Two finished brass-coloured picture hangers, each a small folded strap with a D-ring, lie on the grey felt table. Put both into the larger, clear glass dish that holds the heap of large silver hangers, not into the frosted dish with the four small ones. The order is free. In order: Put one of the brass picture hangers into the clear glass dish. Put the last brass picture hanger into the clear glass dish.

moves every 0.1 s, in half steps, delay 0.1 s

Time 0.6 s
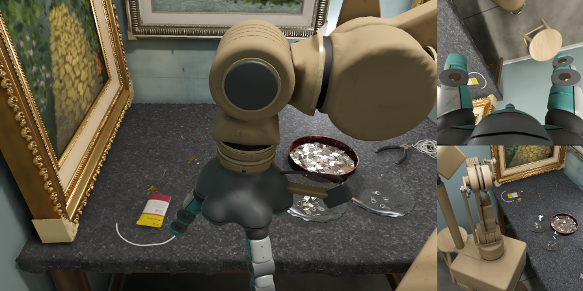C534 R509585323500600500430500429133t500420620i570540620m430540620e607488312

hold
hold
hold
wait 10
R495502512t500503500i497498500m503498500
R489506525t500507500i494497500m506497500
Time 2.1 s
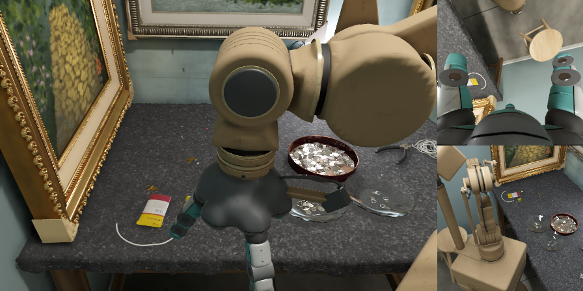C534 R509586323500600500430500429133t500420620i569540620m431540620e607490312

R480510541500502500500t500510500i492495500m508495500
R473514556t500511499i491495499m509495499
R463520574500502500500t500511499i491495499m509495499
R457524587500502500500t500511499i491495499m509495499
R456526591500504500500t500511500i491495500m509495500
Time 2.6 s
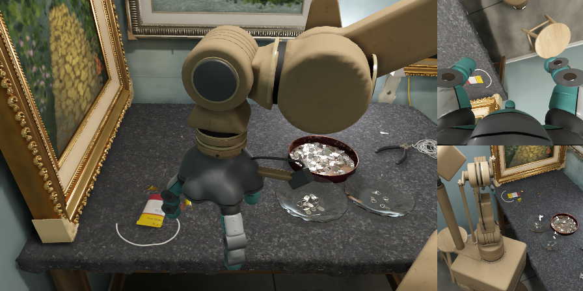C534 R502590338500600499429500430111t500434619i557533620m443533620e596490314

R457526593t500511500i490494500m510494500
R457528593503502500500t500512500i489494500m511494500
R454528593503502500500t500512500i490494500m510494500
R453530591502504501500t500512497i490494498m510494498
R454532590t500512494i490494495m510494495
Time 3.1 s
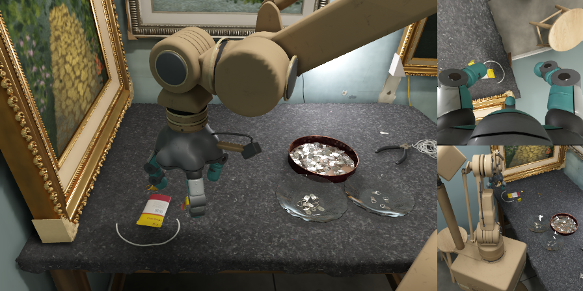C534 R490598363500600499427500431080t500451619i544526620m456525620e577494324

R457532590502502501500t500512492i490494493m510494493
R457534590t500511493i490494492m510494492
R457536590503504500500t500511495i490494494m510494494
R457540587t500511497i490494496m510494496
R458542585500502500500i490494498m510494498
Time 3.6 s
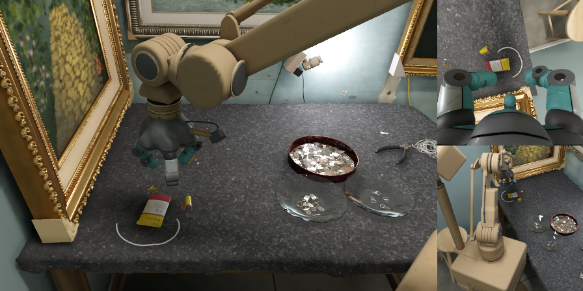C534 R478608388500600500425500434047t500468610i530517611m470517611e560504338

R458544585500502500500t500506500i494497499m506497499
R459548584502504501500i495497499m505497499
R461552582t500504498i495497497m505497497
R462558578502502501500t500501500i499499500m501499500
R464564572i499499500m501499500
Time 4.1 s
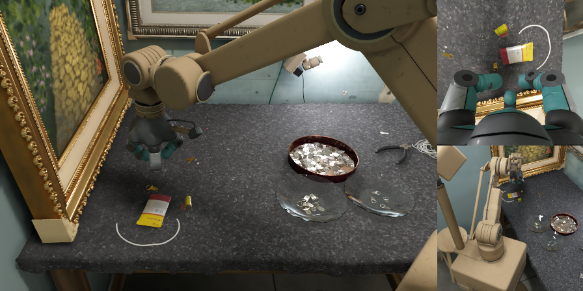C534 R467621411500600500424500435028t500476609i521512609m479512609e546521353

R469570560500504500500
R477572549
R485566532502502501500
R493552518502502501500
R496536507
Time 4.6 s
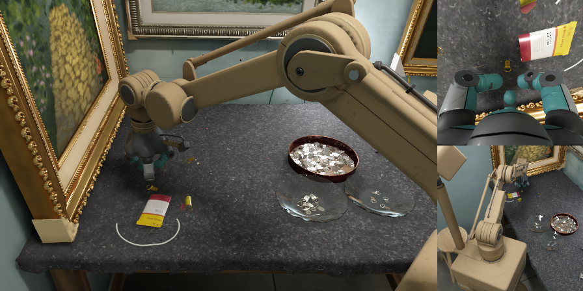C534 R460640424500600500422500437028t500476610i521512609m479512609e538542364

R499522502
R500510500
hold
hold
hold
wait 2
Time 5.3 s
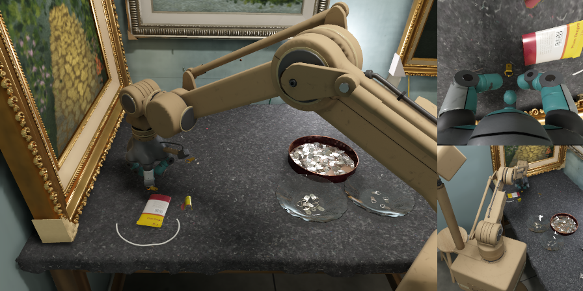C534 R460644425500600500422500437028t500476610i521512609m479512609e536546365

R501496498
hold
hold
R500500500
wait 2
R500504500
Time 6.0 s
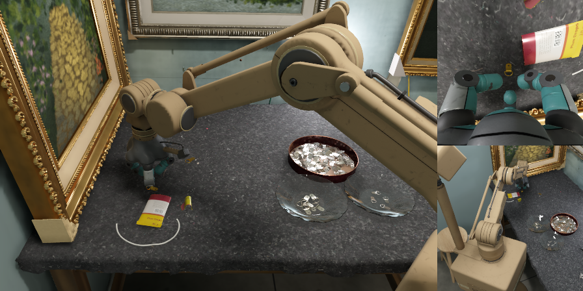C534 R460644425500600500422500437028t500476610i521512609m479512609e536546365

R499508502
R497510503
R499510502
R499510502500502500500
R497510500
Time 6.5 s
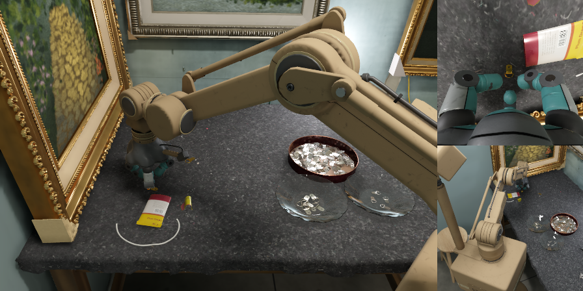C534 R460647425500600500422500437028t500476610i521512609m479512609e536548366

R496510502
R497510503
R499510502
R499510502
R497510500
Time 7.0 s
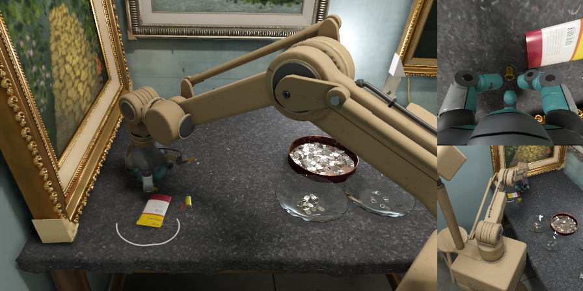C534 R459650426500600500422500438028t500476610i521512609m479512609e535551366

R499510502
R499508502
R497508503
R496510502502502501500
R497510500
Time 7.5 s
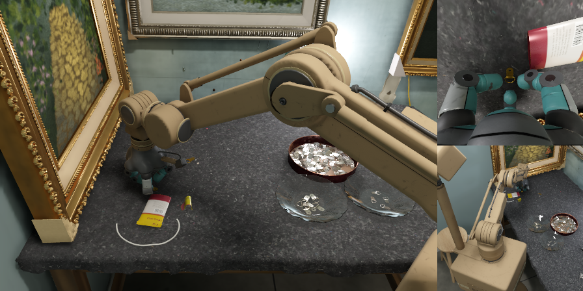C534 R458652426500600500421500438028t500476610i521512609m479512609e534554367

R500510500500500500500
R500510500
R500510500
R500498500
R500498500
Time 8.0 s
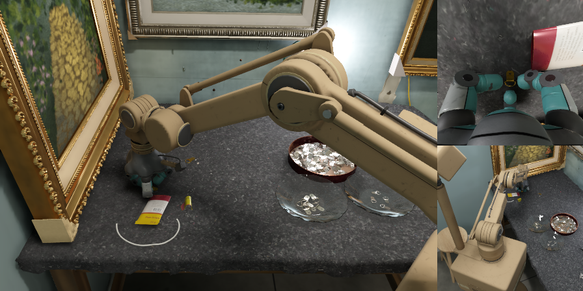C534 R458655427500600500421500438027t500476609i521512609m479512609e534556367

hold
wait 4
Rt500504500i497498500m503498500
Rt500505500i496497502m504497502
Rt500505500i495497502m505497502
Rt500505500i494497502m506497502
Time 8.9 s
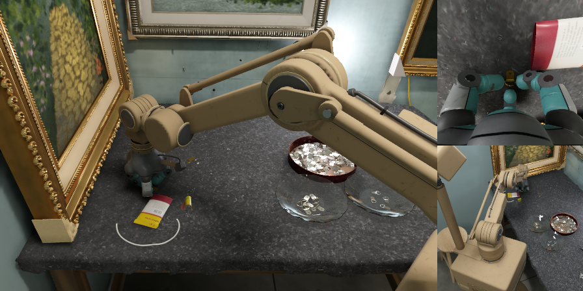C534 R458655427500600500421500438022t500479610i519511610m481511610e534556367

Rt500505500i494497500m506497500
R501500498t500505500i495497500m505497500
Rt500505500m504498499
Rt500502500i501501501
Ri499500500m501500500
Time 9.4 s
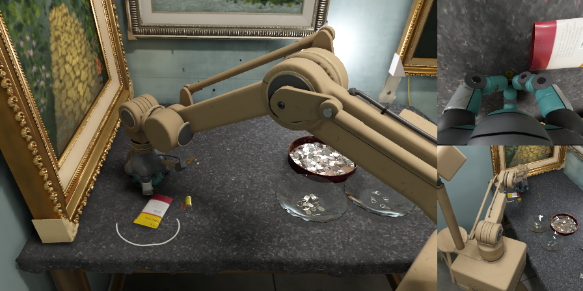C534 R458654426500600500421500438010t500484611i514508612m487507612e534555367

R500502500t500503497i497498497m502499498
Ri495497496m504498497
hold
hold
Rt500504497
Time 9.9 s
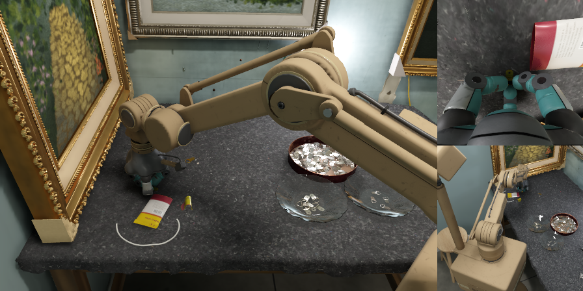C534 R458654426500600500421500438009t500484610i514508612m488507611e534555367

R500500500
R500492500
R500484500
R503474500
R511468499
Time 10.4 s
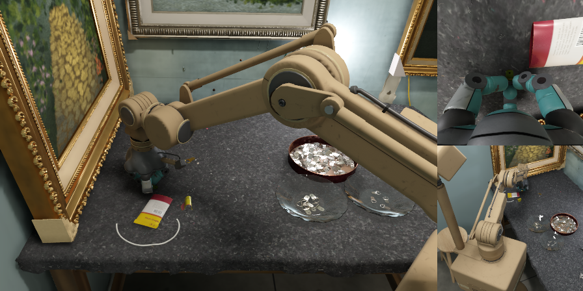C534 R458652426500600500421500438007t500485610i514508612m491505609e534554367

R530460496t500503497i496498496m499500500
R549454495t500502498i497498497m498501501
R573454492
R594462489
R605470488
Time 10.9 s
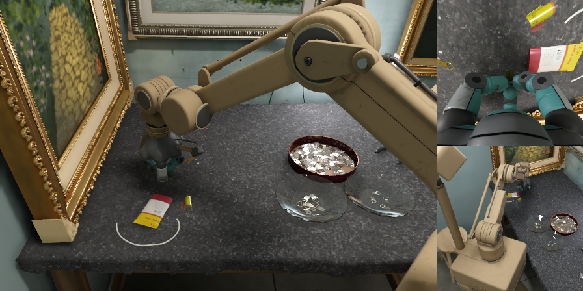C534 R471641425499600500421500438008t500485610i514508612m490506610e540539365

R608476488498500499500
R607484489i496498497
R608490488i495498496m501499499
R610492489t500503498
R610496489i495497496
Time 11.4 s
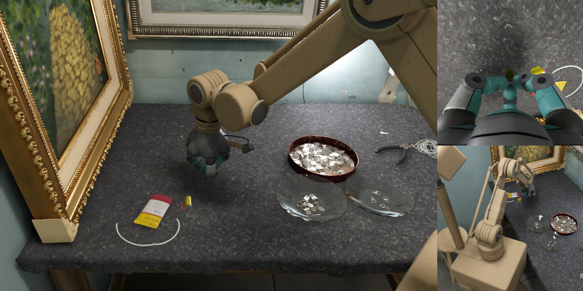C534 R500637422499600500421499439008t500485610i514508612m489506610e555521363

R610500489
R610502489
R610504489
R610506489
R608508488
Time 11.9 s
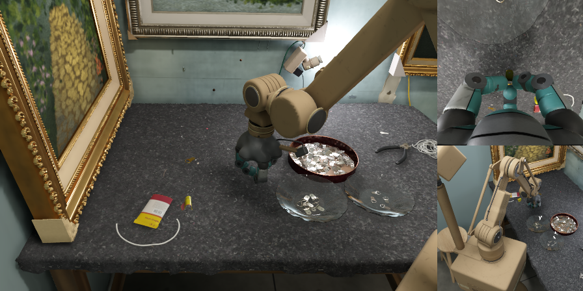C534 R530637418499600500421499439007t500484611i513508612m490506609e568512361

R608512488
R607516489
R600516491
R586514492
R569514493
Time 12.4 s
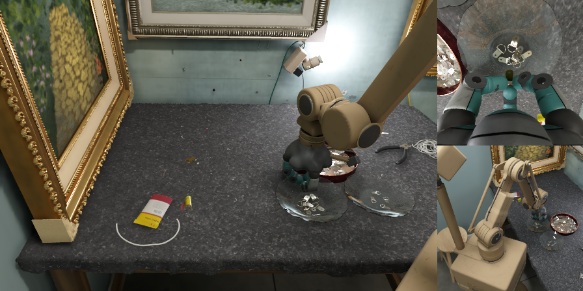C534 R558641415499600500421499439007t500484611i513508612m490506609e580508363

R548512496
R530508499
R514502499498500499500t500503498i496498497m499500501
Rt500502498i497499497
R500500500i497499497
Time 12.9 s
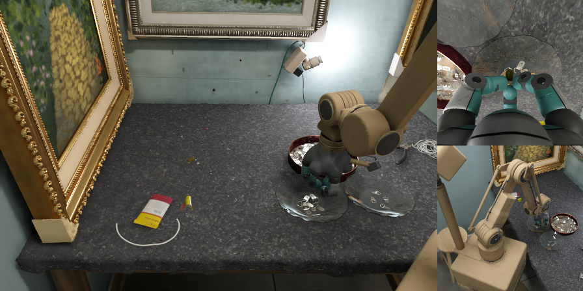C534 R567643414500600499421499439007t500484611i513508612m490506609e584509366

Ri497499497
Ri497499497
hold
R499504502
R497514503
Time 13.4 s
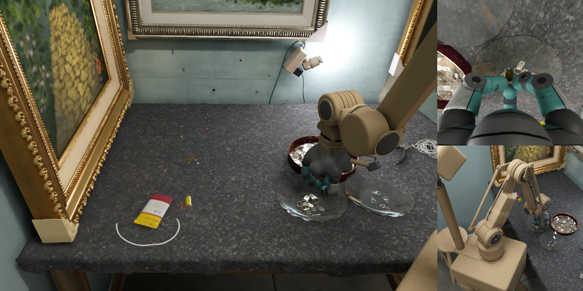C534 R567643414500600499421499439008t500484610i514508612m490506610e584509366

R498522506
R499528504501500498500
R499526502
R500518500
R500508500
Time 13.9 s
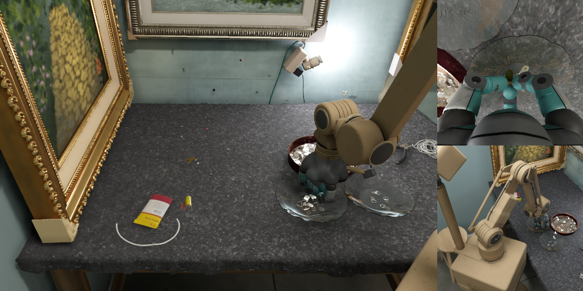C534 R567649415501600500421500439008t500484610i514508612m490506610e582513371

hold
hold
Ri497499498
Rt500501499i499499499
R500500500502500501500t500499500i501500500
hold
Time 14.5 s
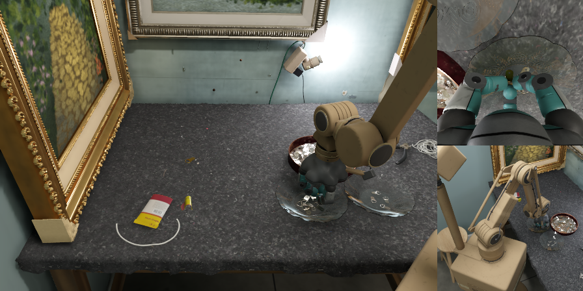C534 R567650415501600500421500439008t500484610i514508612m490506610e582514372

Ri501501500m499501501
R501498498t500497500i504502498m496502502
Rt500494499i507504497m492505499
Rt500492499i508505498m490506499
R500500500
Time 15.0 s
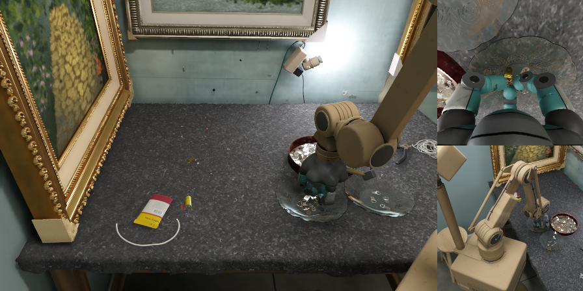C534 R567650415500600500421500439014t500481610i516509610m487507611e582514372

Rt500497500i503502501
hold
R500494500500502500500
R499486502500506500500
R488474505500512500500
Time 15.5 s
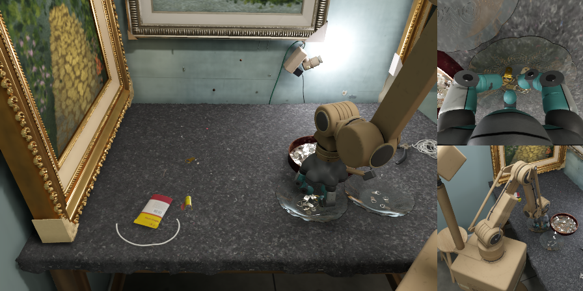C534 R567649415500600500421500439028t500476610i522513610m479512609e582514371

R474464512500518500500
R453462520500520500500
R434466530500522500500
R419472539500524500500
R412476543502526501500
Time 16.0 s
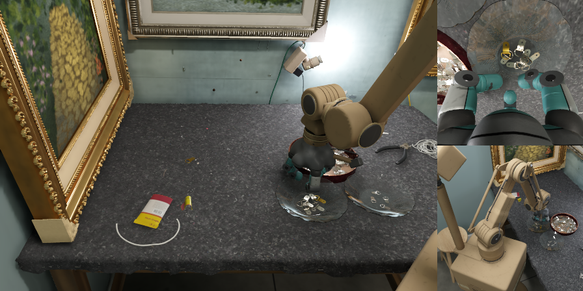C534 R557641420501600500412501453028t500476610i522513610m479512610e580510365

R410482544502526501500
R410488544502524501500
R407494547502524501500
R406498545500524503500
R407502544500524503500
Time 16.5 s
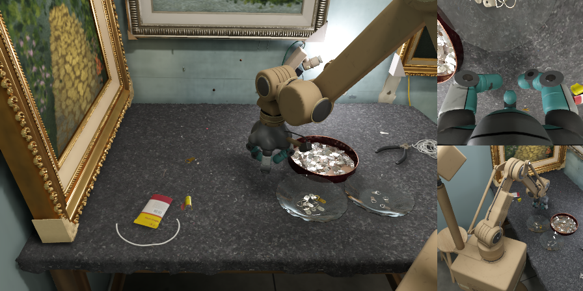C534 R533636432501600500403501475028t500476610i522512610m479512610e570515367

R408504545502526501500
R408508545502526501500
R408512545502524501500
R410516544502524501500
R410520544500524503500
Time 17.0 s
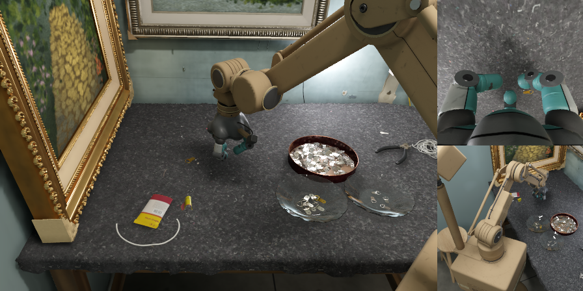C534 R507638444501600500400501498028t500476610i522512610m479512610e559528373

R414526542500524503500
R421532540502526501500
R437538530502524501500
R455540522502520501500
R475534513502514501500
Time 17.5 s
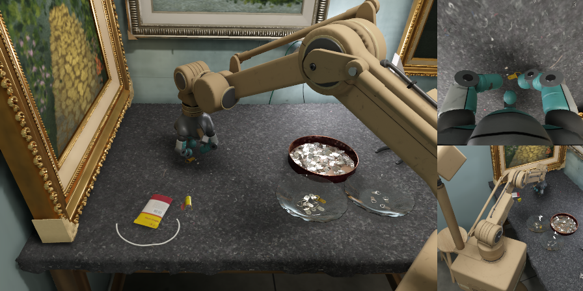C534 R485645454500600500402500521028t500476610i522512610m479512610e548549379

R489524506502510501500
R497514503
hold
hold
R501498498
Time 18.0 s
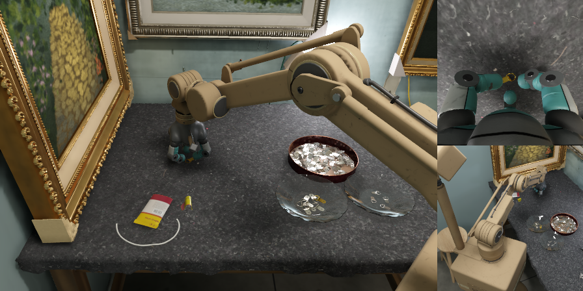C534 R482651456500600501404500529028t500476610i522512610m479512610e546557380

hold
R500502497500502500500
R500506497499504502500
R498508496497506500500
R500510497
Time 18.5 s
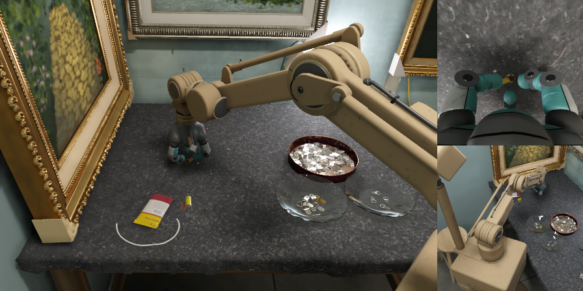C534 R482652456499600500405499530028t500476610i522512610m479512610e546557380

R498510499
R500510500
R500510500
R501512498
R500498500
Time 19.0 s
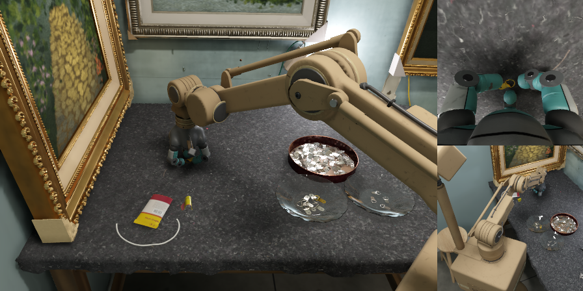C534 R482655456500600500405500532028t500476609i522512610m479512610e545560381

hold
hold
R501500498
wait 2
Ri499499500
Rt500504500i496498500m504498500
Rt500505500i495497501m505497501
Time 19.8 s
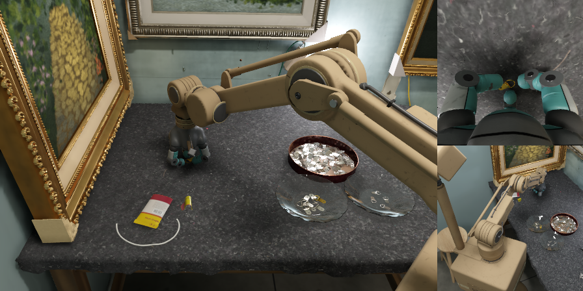C534 R482655456500600500405500532028t500476609i521512610m479512609e545560381

Ri494497502m505497502
Rt500505500i494497502m506497502
Rt500505500i494497500m506497500
Rt500505500m505497500
Rt500505500i496498499
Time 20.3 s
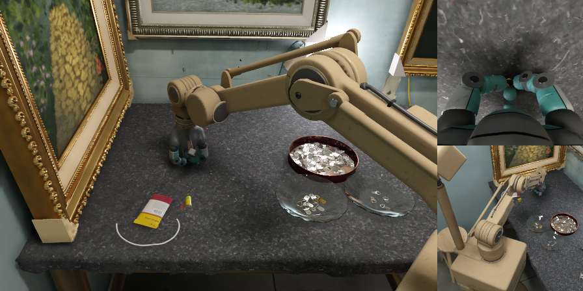C534 R481654456500600500405500532012t500483610i514508612m486508612e545559381

Rt500500499m499501501
Rt500500499i497498499
Rt500503498i499499499m502499498
R500500500t500504497i497498497m504497497
hold
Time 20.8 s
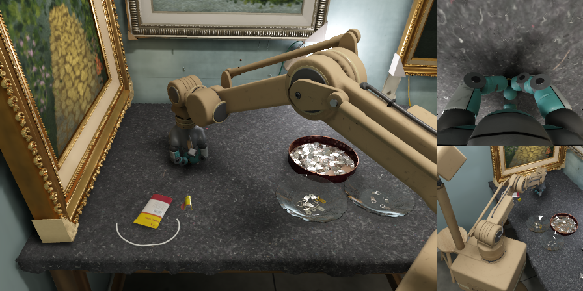C534 R481654456500600500405500532009t500484610i511507611m486508612e545559381

Rt500504497
hold
hold
R500494500
R501484498
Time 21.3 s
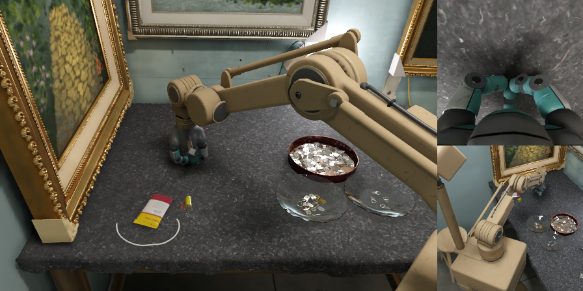C534 R481654456500600500405500532007t500484610i509505609m486508612e545559381

R504476498
R507470498
R517462493
R531454485
R553452472
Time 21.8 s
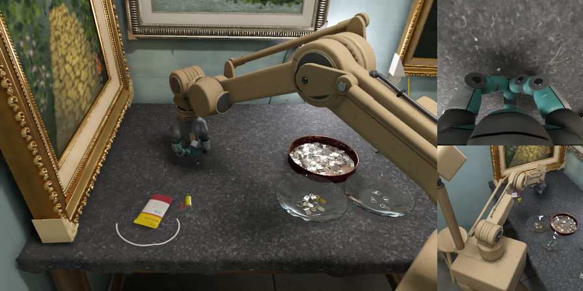C534 R484647455500600500405500532007t500485610i509505609m486508613e547553379

R571456464
R583466458
R588476457
R588484457
R589488458t500503498m505497495
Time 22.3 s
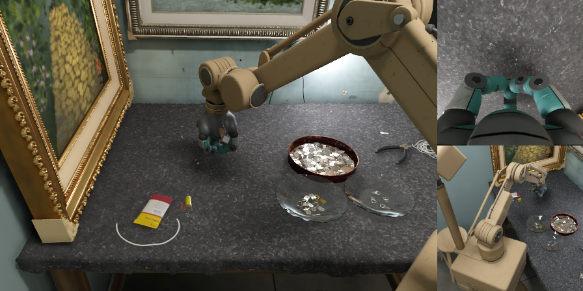C534 R504637444499600500405499532007t500485610i509505609m486508613e557530373

R590494456
R590498456
R589502458
R589504458
R589508455500500497500
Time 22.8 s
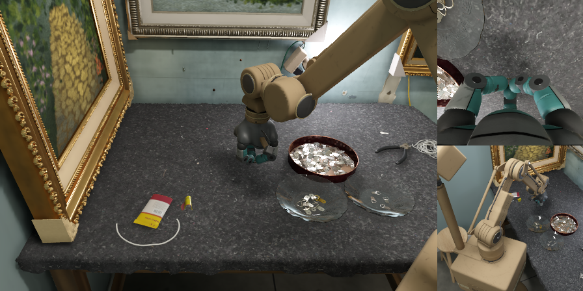C534 R528637432499600500405499532007t500484611i509505609m486508612e568517368

R588512457
R586514458
R584516461
R571516466
R555516473
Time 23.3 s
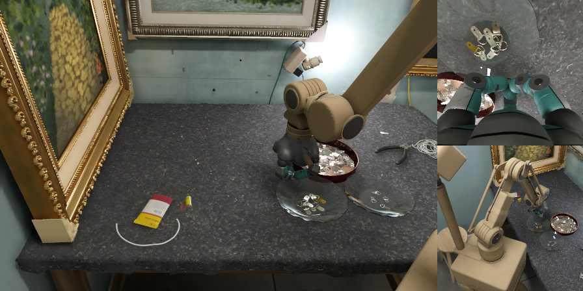C534 R551640421500600500405500532007t500484611i509505609m486508612e577510365

R538512480
R526508488
R512504495
hold
hold
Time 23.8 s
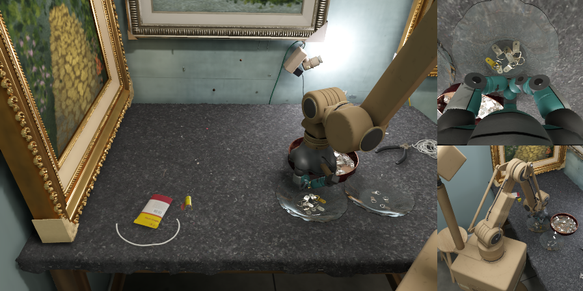C534 R559643417500600500405500532007t500484611i509505609m486508612e580510366

hold
R500508500
R500520500
R500526500
R500528500
R500522500
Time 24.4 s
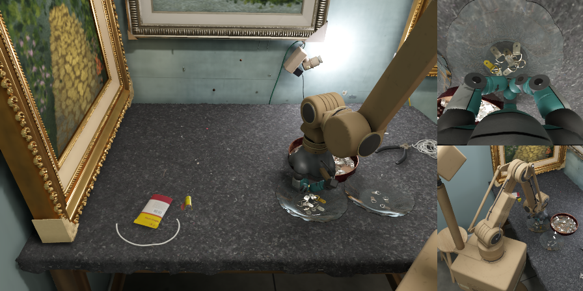C534 R559646417500600500405500532007t500484611i509505609m486508612e579513369

R500514500
hold
hold
hold
Rt500502499m503499498
Rt500499500m501500500
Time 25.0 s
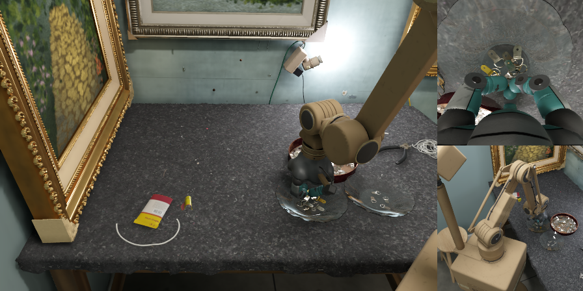C534 R559650417500600500405500532007t500484611i509505609m486508612e578515371

Rm499500500
Ri501501501
Rt500498500m498501500
Rt500496499i506504502m495503497
Rt500494499i510506500m492504497
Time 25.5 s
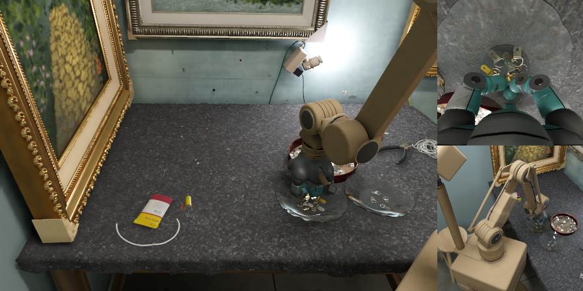C534 R559650417500600500405500532008t500483611i509505609m486508612e578515371

Rt500493499i511506500m492505498
Rm495503500
Rt500497500
hold
hold
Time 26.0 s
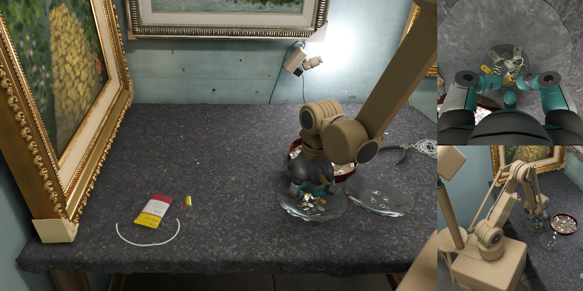C534 R559650417500600500405500532027t500476609i520511609m479512609e578515371

R502494501
R500486500
R501472498
R501454498
R500436500
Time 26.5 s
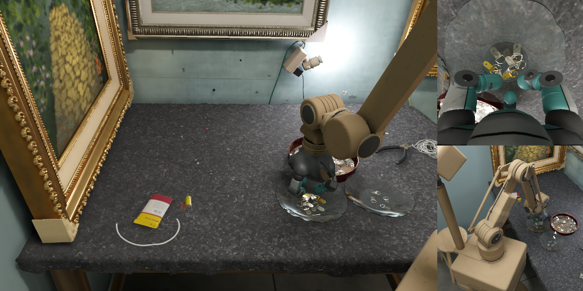C534 R559645417500600500405500532028t500476610i521512609m479512610e579513369

R500418500
R501414498502500501500
R501422498
R500438500
R500456500
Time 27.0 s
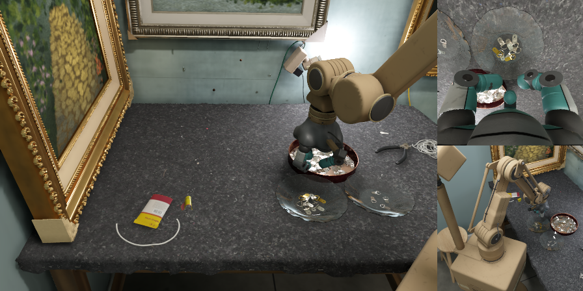C534 R559625417500600500405500532028t500476610i521512609m479512610e586501353

R500474500
R500488500
hold
hold
hold
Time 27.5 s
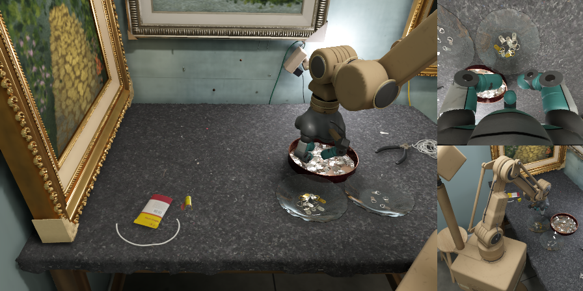C534 R559620417500600500405500532028t500476610i521512609m479512610e588498348

hold
hold
hold
hold
hold
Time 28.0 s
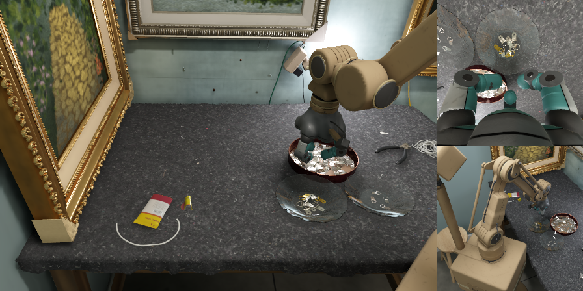C534 R559620417500600500405500532028t500476610i521512609m479512610e588498348

done
